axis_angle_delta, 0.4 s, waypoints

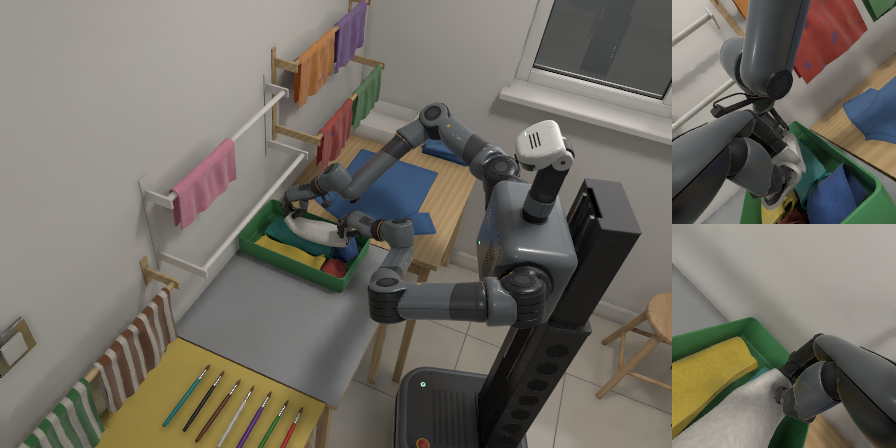R 681 -297 103, 13 -1 -99, 99 -8 13, 0, tips 18 44 120, 25 61 125, 6 58 124, -13 54 121. L 490 -225 129, 39 -23 -89, -77 44 -45, 0, tips 14 -43 121, 24 -58 124, 6 -61 126, -13 -53 121. Base. Camera 465 1039 1346, 4 -73 -68, -99 -12 7

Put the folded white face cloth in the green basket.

right position: 3.8 -1.5 -1.5; rotation: -0.09 -0.71 0.70 4.1; thumb: 0.2 2.1 -1.1; index: -0.2 -2.1 -0.8; middle: 0.0 -0.9 -0.4; ring: 0.0 -0.1 0.0
left position: 3.2 -2.7 -1.5; rotation: -0.29 -0.54 0.79 3.8; thumb: 0.7 -2.5 -1.3; index: -0.2 1.7 -0.8; middle: 0.0 1.3 -0.6; ring: 0.0 0.1 0.0
base: 0.0 0.0 0.0
